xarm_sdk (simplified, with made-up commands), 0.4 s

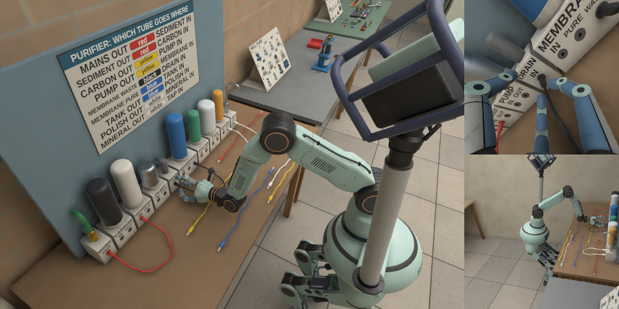R 629 177 850, 97 4 -22, -22 -15 -97, 46, tips 0 -52 147, 18 10 147, -18 10 147. Base. Camera 48 754 1766, 37 -63 -68, -86 -51 0
arm.set_servo_cartesian([628.9, 176.8, 849.6, -103.0, -7.6, -85.9])
arm.set_gripper_position(276)
arm.move_thumb(0.0, -52.1, 147.0)
arm.move_index(17.5, 10.1, 146.9)
arm.move_middle(-18.0, 10.4, 146.8)
base.move(0.0, 0.0, 0.0)

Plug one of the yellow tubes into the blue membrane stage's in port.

arm.set_servo_cartesian([603.5, 176.9, 887.5, -108.7, -21.0, -78.7])
arm.set_gripper_position(277)
arm.move_thumb(0.0, -52.3, 147.0)
arm.move_index(17.9, 10.2, 147.0)
arm.move_middle(-17.5, 10.3, 146.8)
base.move(-0.1, 0.0, 0.0)
